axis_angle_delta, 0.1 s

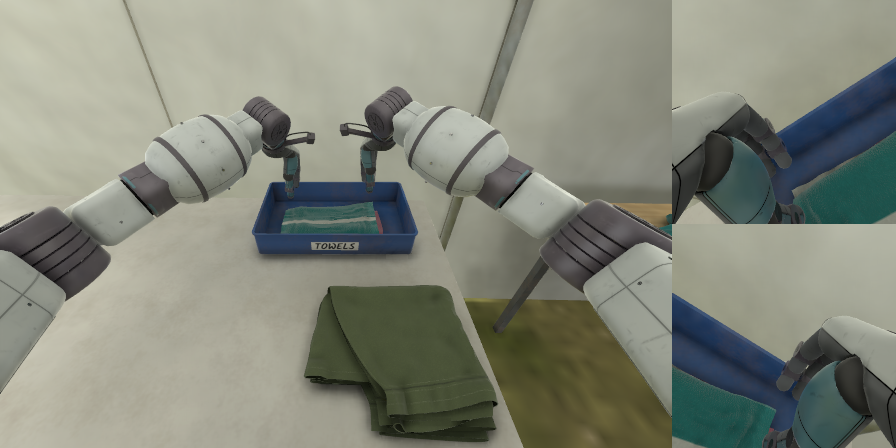R 953 -97 139, -8 0 -100, 100 -1 -8, 48, tips 21 24 153, 30 92 155, 6 92 155. L 953 136 120, -8 0 -100, -100 0 8, 44, tips 21 -26 153, 30 -90 155, 6 -91 155. Base. Head 0 39. Camera 235 0 556, 78 0 -63, 0 -100 0

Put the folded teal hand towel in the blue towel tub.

right position: -0.2 -0.1 0.4; rotation: 0.02 -1.00 0.04 0.4; gripper: 4.9; thumb: 0.0 -0.1 0.0; index: 0.0 -0.1 0.0; middle: 0.0 -0.1 0.0
left position: 0.4 -0.4 -1.2; rotation: 0.01 -1.00 0.01 0.8; gripper: 3.7; thumb: 0.0 -0.3 0.0; index: 0.0 0.4 -0.1; middle: 0.0 0.3 -0.1
